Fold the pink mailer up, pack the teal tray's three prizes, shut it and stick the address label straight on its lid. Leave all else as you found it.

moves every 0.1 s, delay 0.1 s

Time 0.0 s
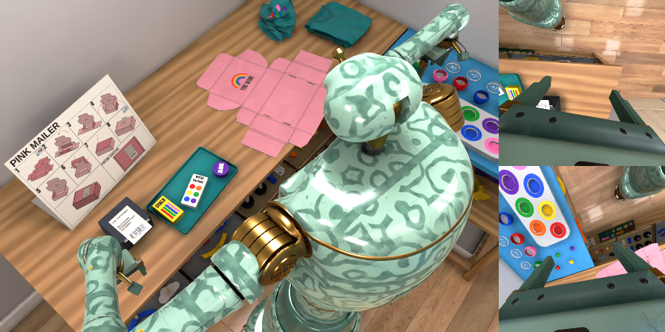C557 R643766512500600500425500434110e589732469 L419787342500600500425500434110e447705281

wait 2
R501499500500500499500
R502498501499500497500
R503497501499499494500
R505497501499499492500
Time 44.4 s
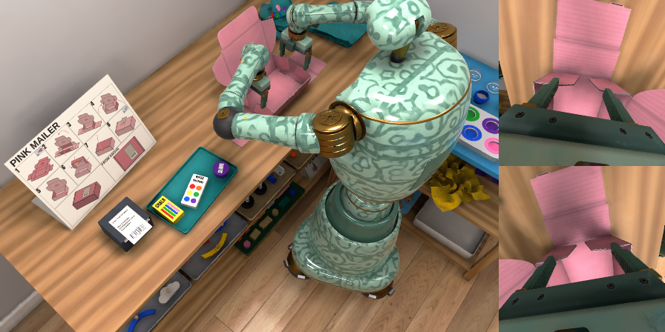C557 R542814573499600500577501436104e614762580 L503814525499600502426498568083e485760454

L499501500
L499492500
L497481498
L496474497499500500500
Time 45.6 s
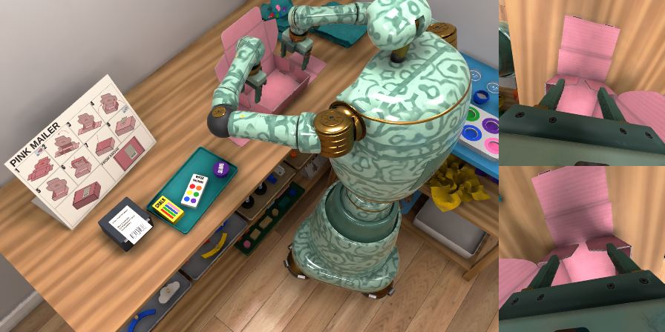C557 R542816573497600502577503436074e616763580 L498803519499600500423499563048e480752449

L487498487500481500462
R502510500 L487499488499481500500
L487500487499481500500
L487501487500480500500
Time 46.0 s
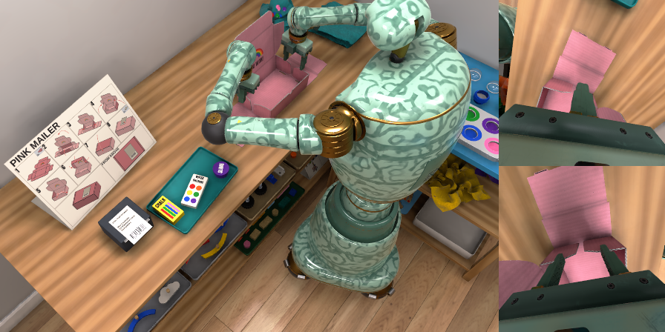C557 R542816572498600500577501436067e615763580 L492801511500600500407500537000e478748440

L487503487500480500500
L488503487500481500500
L488504488500481500500
L488506488499481500500
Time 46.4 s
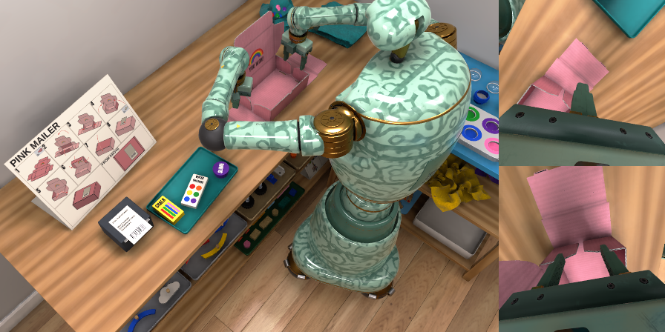C557 R542816572499600500577501436067e615763580 L487802505500600501400499509000e477747433

L488508488499481500500
L488509488500481500500
L489510489500481500500
L490512490500481500500
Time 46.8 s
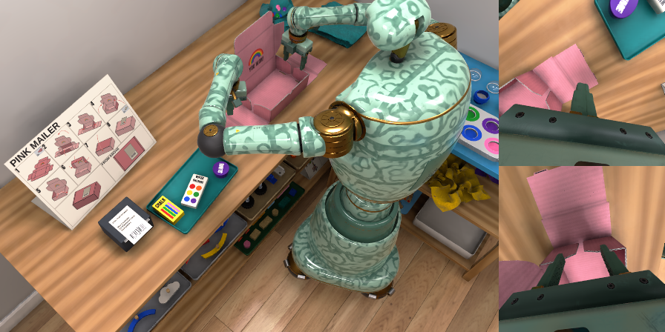C557 R542816572499600500577501436067e615763580 L482805500500600500401500484000e476747428

L492514492500481500500
L493515493500481500500
L494516493500481500500
L494517494500481500500
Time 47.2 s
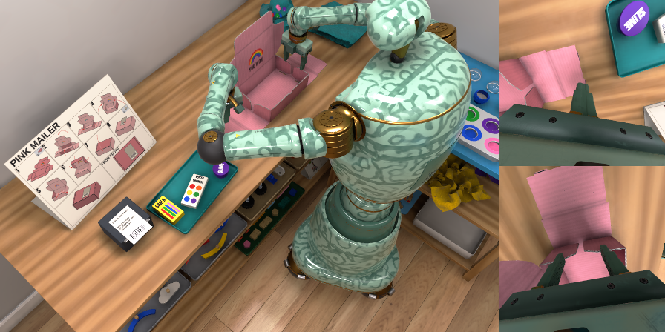C557 R542816572499600500577501436067e615763580 L479810496500600500410500457000e477748425

L495517495500481500500
L495518496500481500500
L495521496500482500500
L496523496500485500500
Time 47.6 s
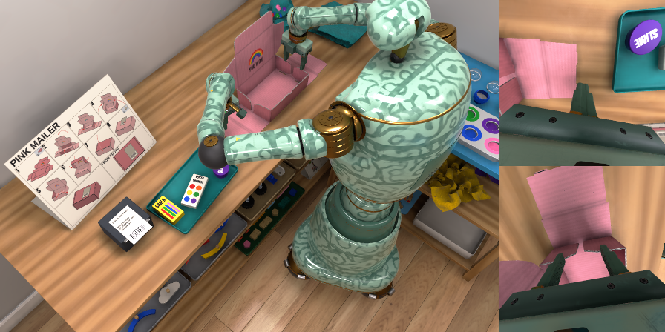C557 R542816572499600500577501436067e615763580 L476817494500600500426500433000e477751422

L498515497500491500500
hold
L499501501
hold
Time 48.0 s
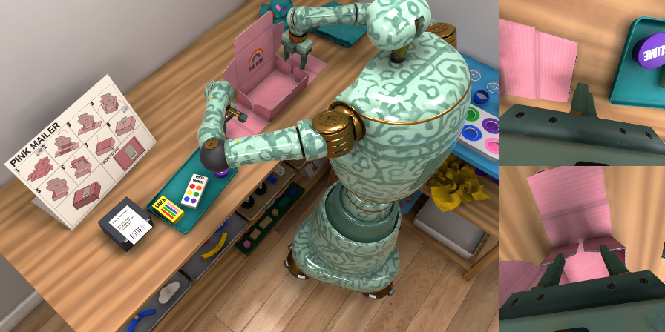C557 R542816572499600500577501436067e615763580 L475824492500600500437500423000e478753422

L499503501
L499513502
L498524503
L499525504
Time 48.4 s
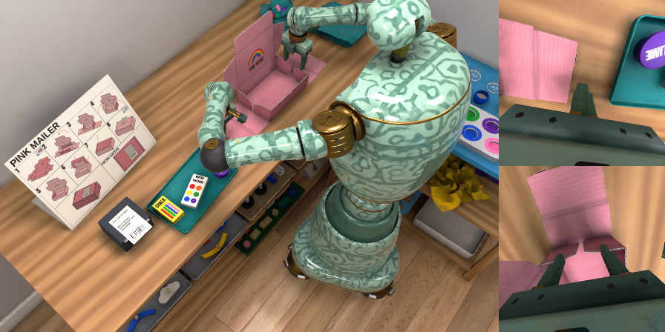C557 R542816572499600500577501436067e615763580 L475826493500600500436500423000e478754422

L501519504
L503510504500501500500
L503503505
L504502507
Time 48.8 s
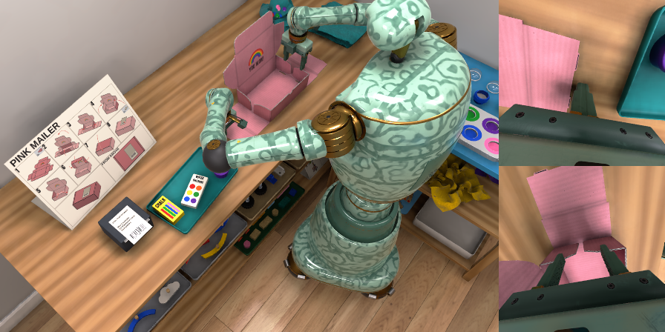C557 R542816572499600500577501436067e615763580 L475834494499600500436500423000e479758425

L505501508
L504496506
L502490504
L502484504
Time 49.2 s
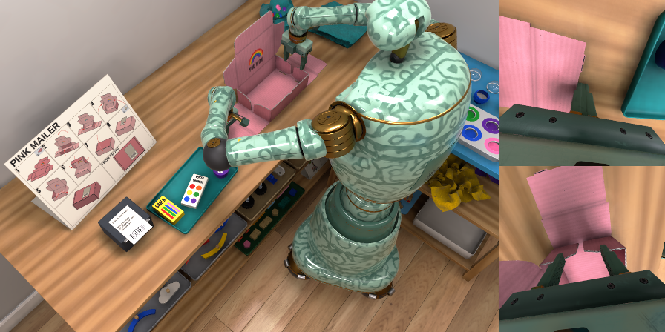C557 R542816572499600500577501436067e615763580 L477833496500600500436500423000e479758426

L503481506
L506480509
L508480512
L510482514
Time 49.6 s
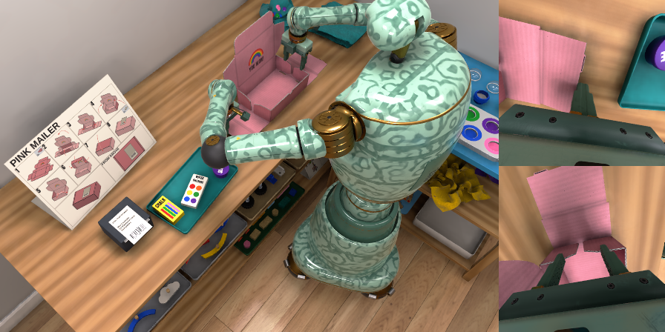C557 R542816572499600500577501436067e615763580 L478826497499600499436499423000e478755427

L511485515
L513487517
L512490516
L502496503
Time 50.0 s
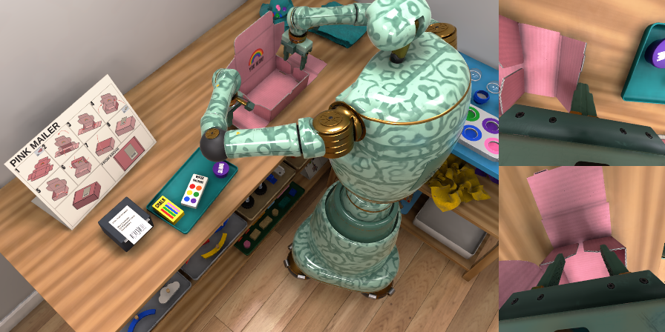C557 R542816572499600500577501436067e615763580 L482818501499600499436499423000e478752431

L489504488501500499500
L482512480503500497500
L483518481506500494500
L488525487509500492500
